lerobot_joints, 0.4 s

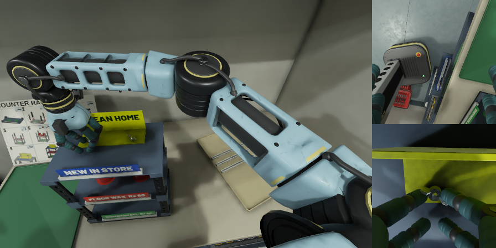R joints 100 1 -94 59 -79 92 -7, 527 32 1203, -1 0 -100, -42 -91 0, 13, tips 18 -14 131, 19 15 131, -19 12 130, -19 -12 130. L joints 117 104 -117 124 -91 91 13, 332 402 1121, -1 -9 -100, 99 -17 0, 112, tips 19 66 131, 19 -66 131, -19 -66 131, -19 66 131. Torso joints 872. Base. Head -32 44. Camera 123 -41 1576, 61 -38 -70, -53 -85 0
{"right_j1.pos": 100.5, "right_j2.pos": 0.8, "right_j3.pos": -94.2, "right_j4.pos": 58.7, "right_j5.pos": -78.7, "right_j6.pos": 92.0, "right_j7.pos": -7.2, "right_grip.pos": 12, "right_thumb_x.pos": 18.4, "right_thumb_y.pos": -14.2, "right_thumb_z.pos": 130.5, "right_index_x.pos": 18.6, "right_index_y.pos": 15.1, "right_index_z.pos": 131.4, "right_middle_x.pos": -18.6, "right_middle_y.pos": 12.5, "right_middle_z.pos": 130.0, "right_ring_x.pos": -18.6, "right_ring_y.pos": -11.8, "right_ring_z.pos": 130.1, "left_j1.pos": 116.9, "left_j2.pos": 103.5, "left_j3.pos": -117.3, "left_j4.pos": 124.4, "left_j5.pos": -90.7, "left_j6.pos": 91.2, "left_j7.pos": 12.6, "left_grip.pos": 100, "left_thumb_x.pos": 18.8, "left_thumb_y.pos": 66.4, "left_thumb_z.pos": 130.9, "left_index_x.pos": 18.6, "left_index_y.pos": -65.9, "left_index_z.pos": 130.7, "left_middle_x.pos": -18.6, "left_middle_y.pos": -66.0, "left_middle_z.pos": 130.9, "left_ring_x.pos": -18.6, "left_ring_y.pos": 65.7, "left_ring_z.pos": 130.8, "t1.pos": 872.3, "forward.pos": 0.0, "left.pos": 0.0, "turn_left.pos": 0.0, "pan.pos": -31.9, "tilt.pos": 44.1}

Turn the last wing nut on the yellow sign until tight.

{"right_j1.pos": 100.6, "right_j2.pos": -0.2, "right_j3.pos": -94.6, "right_j4.pos": 57.2, "right_j5.pos": -78.4, "right_j6.pos": 91.7, "right_j7.pos": 3.0, "right_grip.pos": 12, "right_thumb_x.pos": 19.1, "right_thumb_y.pos": -14.7, "right_thumb_z.pos": 130.7, "right_index_x.pos": 18.6, "right_index_y.pos": 14.6, "right_index_z.pos": 131.7, "right_middle_x.pos": -18.6, "right_middle_y.pos": 14.3, "right_middle_z.pos": 130.7, "right_ring_x.pos": -18.6, "right_ring_y.pos": -13.8, "right_ring_z.pos": 130.7, "left_j1.pos": 116.9, "left_j2.pos": 103.5, "left_j3.pos": -117.3, "left_j4.pos": 124.3, "left_j5.pos": -90.7, "left_j6.pos": 91.2, "left_j7.pos": 12.6, "left_grip.pos": 100, "left_thumb_x.pos": 18.8, "left_thumb_y.pos": 66.2, "left_thumb_z.pos": 131.0, "left_index_x.pos": 18.6, "left_index_y.pos": -66.0, "left_index_z.pos": 130.6, "left_middle_x.pos": -18.6, "left_middle_y.pos": -66.9, "left_middle_z.pos": 131.3, "left_ring_x.pos": -18.6, "left_ring_y.pos": 65.8, "left_ring_z.pos": 130.7, "t1.pos": 872.2, "forward.pos": 0.0, "left.pos": -0.1, "turn_left.pos": 0.0, "pan.pos": -31.9, "tilt.pos": 44.1}
